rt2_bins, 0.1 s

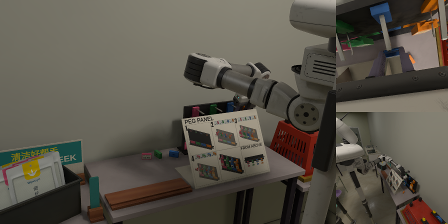R 681 -326 184, 38 -12 -92, -30 -95 0, 31. Base. Camera -145 892 702, 68 -65 -34, -68 -73 4

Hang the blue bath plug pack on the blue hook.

0 132 127 128 129 132 128 193 128 128 128
